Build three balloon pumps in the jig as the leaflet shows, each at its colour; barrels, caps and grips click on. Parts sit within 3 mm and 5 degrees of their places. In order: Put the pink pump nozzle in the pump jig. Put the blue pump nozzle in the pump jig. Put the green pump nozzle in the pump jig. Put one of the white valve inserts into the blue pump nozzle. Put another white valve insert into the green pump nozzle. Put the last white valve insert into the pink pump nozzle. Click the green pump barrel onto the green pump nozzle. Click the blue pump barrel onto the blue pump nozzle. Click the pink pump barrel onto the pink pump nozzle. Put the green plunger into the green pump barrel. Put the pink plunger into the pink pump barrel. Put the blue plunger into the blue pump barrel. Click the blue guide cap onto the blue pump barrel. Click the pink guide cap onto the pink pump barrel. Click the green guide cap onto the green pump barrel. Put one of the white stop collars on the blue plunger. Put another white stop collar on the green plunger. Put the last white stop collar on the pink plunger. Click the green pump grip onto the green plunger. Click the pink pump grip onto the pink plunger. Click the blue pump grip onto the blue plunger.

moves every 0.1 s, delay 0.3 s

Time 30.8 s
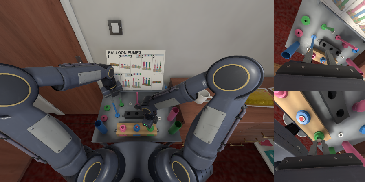C551 R522663309515598491550500587016e558542296 L464635344510599496587493548042e432537282

R500500499 L463502538493484496500
L463506538493485496500
L465514536494486496500
L468522533495486497500
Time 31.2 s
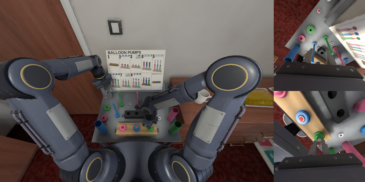C551 R523663309515599491550500587016e558543297 L447636362519597488571495570042e430545298

L472532529495488497500
L479540523496491498500
L486548515498493499500
L492551508499496499500
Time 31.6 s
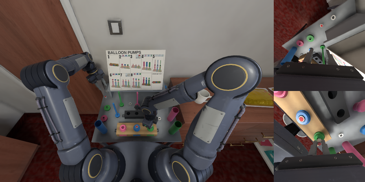C551 R523663309515598491550500587016e558543297 L434643376526595484557498582042e427555311

L497550503
L500548501
L501534500
L501521499
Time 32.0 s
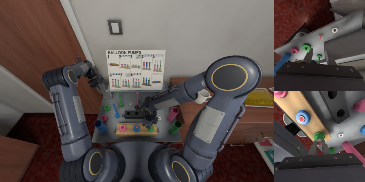C551 R523663309515598491550500587016e558543297 L429663382530594482550500586042e424570322

L500509499
L500502499
hold
hold
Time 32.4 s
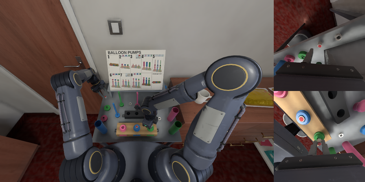C551 R523663309515598491550500587016e558543297 L429677382530594482551500586042e423579327

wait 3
L501499499
hold
hold
L501499499
hold
L501500499
R501502499 L501505499500499500500
R502505499 L501512499
R501508498 L501515499
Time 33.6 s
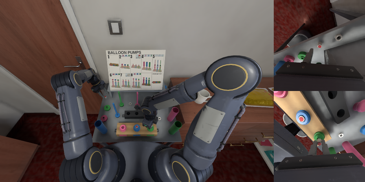C551 R523663309515598491550500587016e558543297 L429677382530594483551500586042e423579327

R500509498 L501513499
R500509499 L501508499
R501507500
R501504499
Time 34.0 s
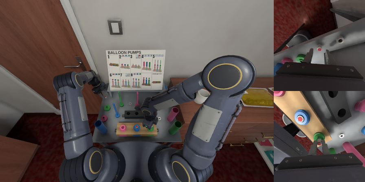C551 R523666308515598491550500587016e557543298 L429682382530594483550500587042e423581328

hold
hold
hold
R500499500501500500540 L500499499500500501460
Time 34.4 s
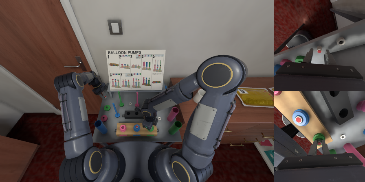C551 R523668308515598491550500587016e555545301 L429683382530594483550500587042e423583329

R500499500501500500540 L500499499500500501460
R500500499500500500540 L501499499500500500460
R501500499500500500540
R501500499500500500540 L501499499501500500471
R500499499500500500527
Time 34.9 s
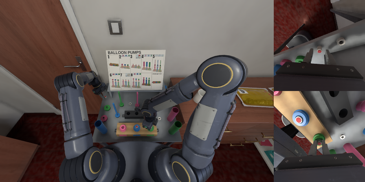C551 R523668309515599492550499587022e555545300 L429683382529594483550500587037e423582329

L500499499500500500500
hold
R501497499 L500495499
R501491499 L501488499
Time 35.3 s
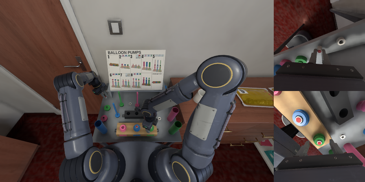C551 R523668308515598492550500586070e555545301 L429683382529594483550500587016e423582329

R505483499501502501500 L501475498
R511475498502507502500 L501461497
R523471497502511503500 L500450494
R534472497503513503500 L500446489
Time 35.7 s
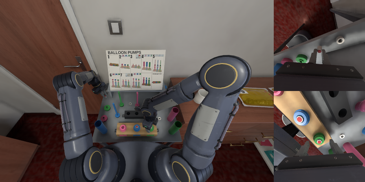C551 R523665308515599492551499586070e558543297 L429679381530594483550500587016e424579327

R542474497503514503500 L501449480
R545476496503514503500 L501454470
R546477496503514503500 L503464459
R546478497503515503500 L507476451
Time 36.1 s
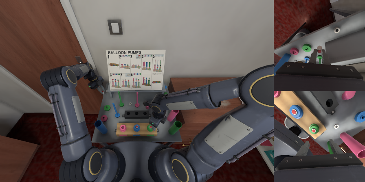C551 R534654308510599494564499577070e568538283 L429660379529594484550500587016e424569321

R545482497504515503500 L514484448
R541488498504514503500 L523486449
R529497498503512502500 L530486452
R514507499501507501500 L534487455
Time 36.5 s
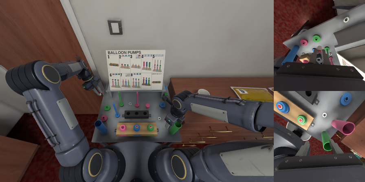C551 R553645307503600497579499562070e578536257 L431647361529594484550500587016e423553306

R503510500500503500500 L536487456
L538487457
L540487458
L540489459
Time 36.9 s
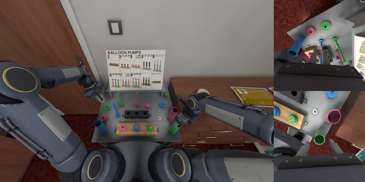C551 R563645306500600500586501550070e578537247 L443641342529594483550500587016e424542290

R500500499 L541495459
L540504460
L536517465
L531531470500500500500
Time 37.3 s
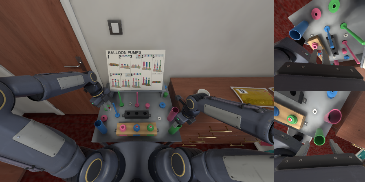C551 R562646307500600500587500550070e578536249 L460637325529594483550500587016e425537275

L522541478
L514547486
L506540494
L502529497
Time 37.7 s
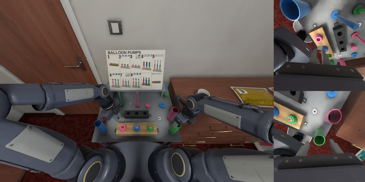C551 R563646307500600500587500550070e578536249 L474646311529594483550500587016e426536272

L500516499
L499506499
hold
hold
